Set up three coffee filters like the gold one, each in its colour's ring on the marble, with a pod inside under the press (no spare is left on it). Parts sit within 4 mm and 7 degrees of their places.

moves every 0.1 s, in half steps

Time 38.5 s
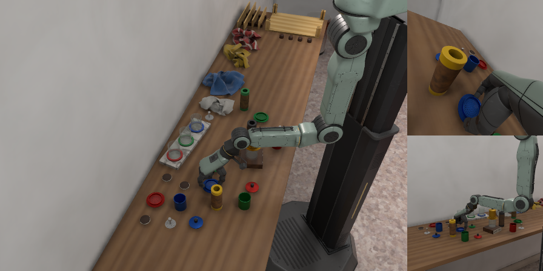C545 R502828503499600499401499483035t519518648i519593650m508552589r487548580e617765519

Ri500502500
Ri500502501
Ri500499501
Ri500496500
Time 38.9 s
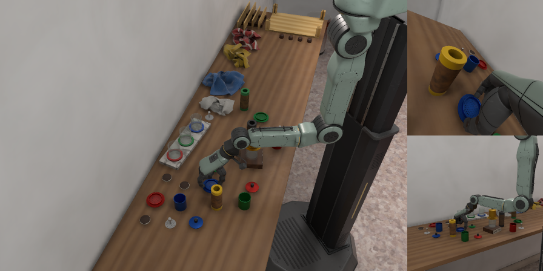C545 R502828503499600499401499483036t520518648i519593650m508552589r487548580e617765519

Ri500495500
Ri500495500
Rt500505500
Rt501513499i502489498m500500497r500500497
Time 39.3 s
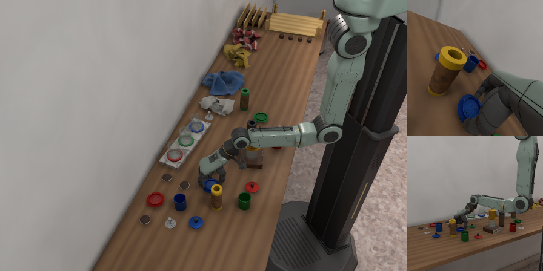C545 R502828503499600499401499483036t520517648i519591650m508552589r487548580e617765519

Rt501520498i502482497m500500496r500500496
Rt501520497i502481496m500500496
R502506500t501520497i503479496m500500496r500500497
R502492500t501520497i503479496m500500496r500500497
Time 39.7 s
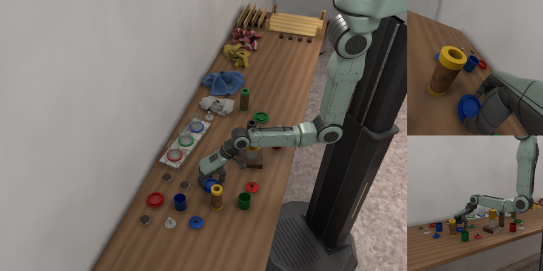C545 R502828503499600500401499483034t520519648i519592650m508552584r487549576e617765519

R502476504m500500496r500500497
R498458518500502502500m500500496r500501497
R493446539500506500500m500500496r500501497
R488442567500508500500
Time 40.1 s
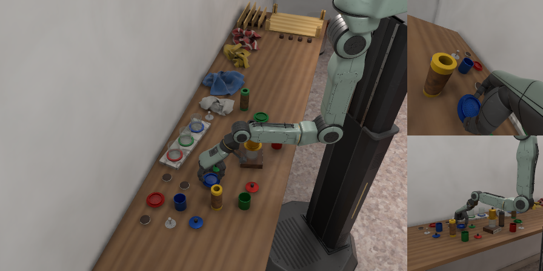C545 R502820508499600499401499485034t520519649i520592650m508553579r487549571e617765519

R481446592500510500500m500501497r500501497
R479452612500512498500
R475454624502514498500
R475458628502516500500m500501499r500501498
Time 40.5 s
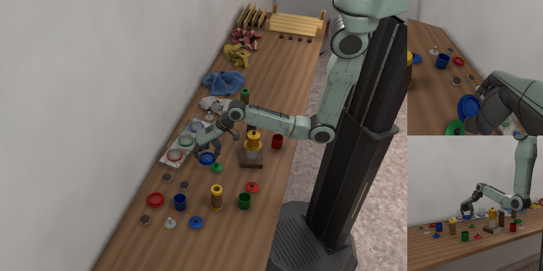C545 R497809531499600499400499494035t520519649i520592650m508554576r487550569e611765519

R475462628502516500500
R476464630502514498500
R474464630502514498500
R474466630502514500500
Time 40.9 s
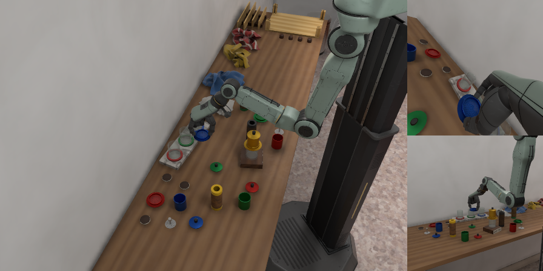C545 R493802555499600499400499503035t520519649i520592650m508554575r487551567e598763526

R477472628502516500500
R478480620502514500500
R479490606502512500500
R484508581502510500500
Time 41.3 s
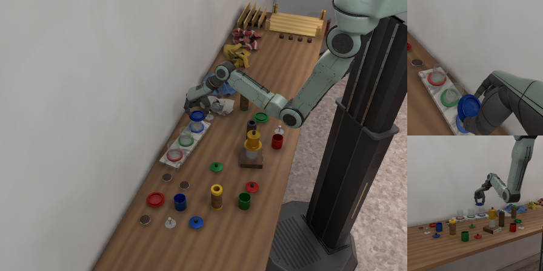C545 R487797585499600499401499515035t520519649i520592650m508554575r487551567e587759538

R490524553502508500500
R495528524
R499522506
R500512498
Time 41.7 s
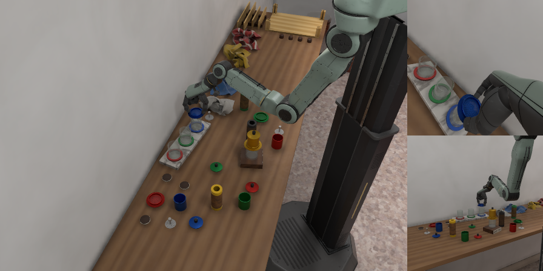C545 R486802593499600500402499518035t520519649i520592650m508554575r487551567e585758541

R500504498
R500502498
hold
hold
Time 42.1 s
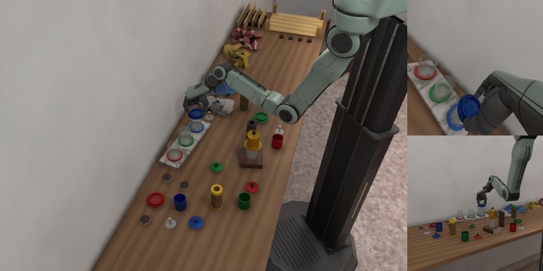C545 R486803592499600500402499518035t520519649i520592650m508554575r487551567e585758541

hold
hold
R498506500
R498512500
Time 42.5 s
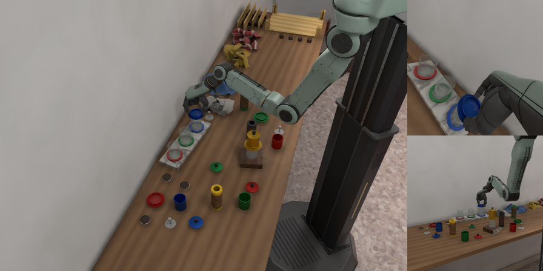C545 R486803592499600500402499518035t520519649i520592650m508554575r487551567e585758541

R498514500
R500514500
R500512500
R500510500
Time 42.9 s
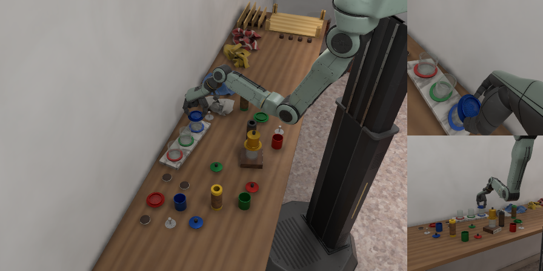C545 R486806592499600500402499518035t520519649i520592650m508554575r487551567e585758540

hold
hold
hold
Rt500510499i501489499
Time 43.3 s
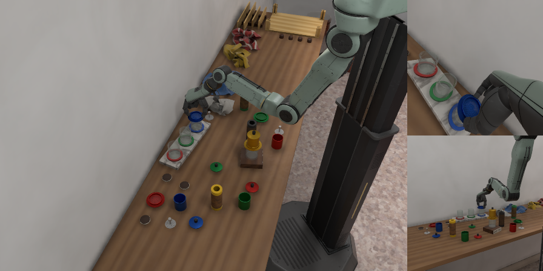C545 R485807592499600500402499518035t520519649i520592650m508554575r487551567e585758540

Rt500499500i500500499
R500500500500498498500i500501500
Rt500499500
Rt500499500i500501500
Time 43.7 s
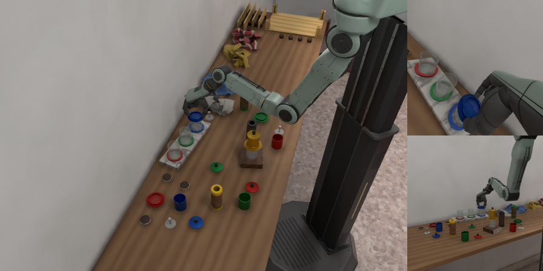C545 R486807592500600500401500517037t520518649i520593650m508554575r487551567e585758541

R502498500i500501500
R502486500t500495500i500506500m500500501r500500501
R506472501500502502500t500495500i500507500m500499506r500498506
R524460505i500505500m500499507
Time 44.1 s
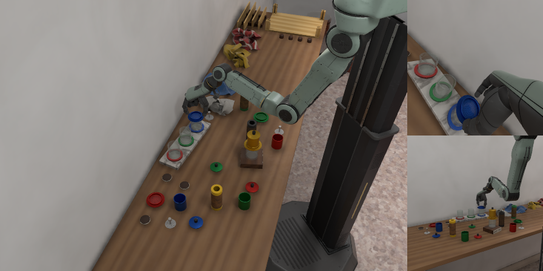C545 R486804593499600500402499518043t520514649i519598650m508554577r487551569e585758541

R549458510m500500507r500499506
R578470517m500500507r500499507
R602486524m500499506r500499506
R614500526m500499505
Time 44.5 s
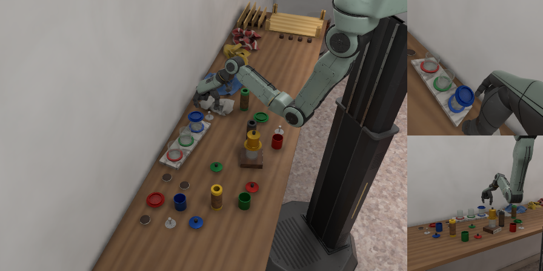C545 R499797596499600500402499518046t520512649i519600650m508553586r487549577e594761538

R618510526
R618516526r500500501
R618520526
R618522528
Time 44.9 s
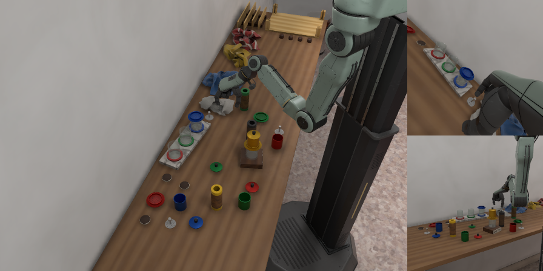C545 R524799601498600500402498518045t520512649i519600650m508552590r487548579e605763532

R618522528
R616526528
R614534526
R606544525
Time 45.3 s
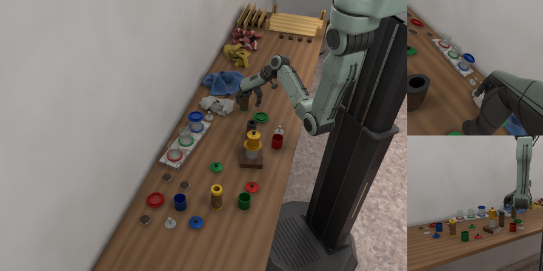C545 R553805608498600500402498518045t520512649i519600650m508552590r487548580e611764527

R592552521
R567554514
R539552509
R516540504
